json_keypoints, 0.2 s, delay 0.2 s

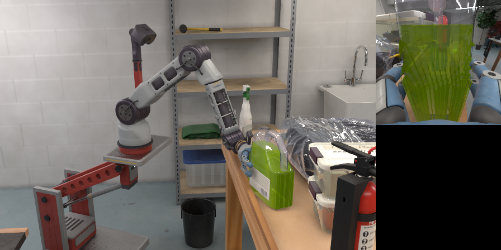R 946 -236 107, 68 -73 -9, -73 -69 2, 109, tips 18 -62 147, 18 63 147, -18 62 147, -18 -64 147. Base. Camera 1203 -1556 702, -37 88 -31, 92 38 -2
{"arm": {"points": [863.6, -148.9, 117.9, 992.4, -191.7, 106.4, 898.7, -280.1, 108.4], "thumb": [18.5, -62.1, 146.5], "index": [18.4, 62.7, 146.6], "middle": [-18.4, 62.3, 146.5], "ring": [-18.4, -64.1, 146.6]}, "base": [0.0, 0.0, 0.000]}

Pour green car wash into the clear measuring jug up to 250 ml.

{"arm": {"points": [864.8, -150.0, 116.5, 992.1, -194.0, 105.1, 901.8, -279.6, 107.0], "thumb": [18.4, -60.6, 147.3], "index": [18.4, 58.9, 146.6], "middle": [-18.4, 57.1, 147.5], "ring": [-18.4, -60.3, 146.6]}}
